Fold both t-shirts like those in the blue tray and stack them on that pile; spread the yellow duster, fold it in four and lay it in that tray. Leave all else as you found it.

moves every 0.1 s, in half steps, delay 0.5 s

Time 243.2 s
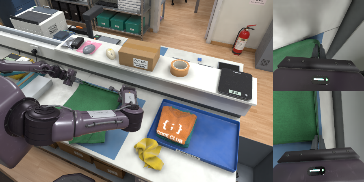C546 R471734469481572567532440574003e489647356 L398734501562572532532440574003e303645439

R504496501 L497498503
L496496499502500500500
L496496499
hold
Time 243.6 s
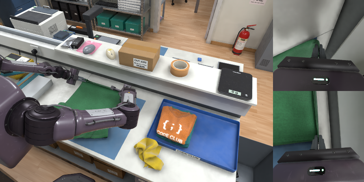C546 R474736476484568572530434569003e486649360 L401736508563568537530434569003e309645441

R502496499500502500505 L498500501500498500505
hold
R502496499502502500512 L496498499500500500511e512496503
L496496499e513492505
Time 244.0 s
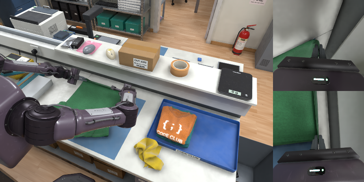C546 R474736478485568572529433569003e485650362 L402736509563567538530433568003e311645441

R504496499500500500500 L498496501e514494503
hold
R498496500500500500506 L500496498500500500507
L500498498
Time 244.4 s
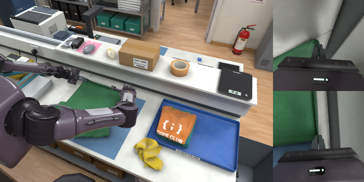C546 R474736478485568572530434569003e485650362 L402736510563567538530433568003e311645441

R500496500500500500503 L500496500502500500503
R501496502 L501496502e516498502
R502496507 L503496505500500500500e520500503
R505496512 L505498512e525504500
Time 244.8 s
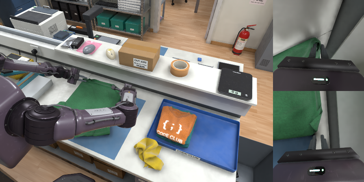C546 R475736478485568572530433568015e485650362 L401736510563567538530433568014e312643441

R506496516 L506498516
R508496518 L508496517
R508496518 L508496517
R509498521 L507498520
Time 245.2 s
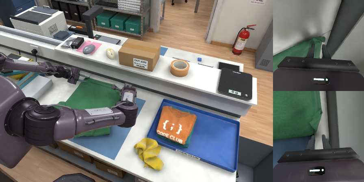C546 R475736479485568572530434568024e484650362 L402736511563567539530433568024e313643442

R509498523 L509500521
R508498518 L508500518
R505496512 L507496514
R501490502502500499500 L503488505502500499500
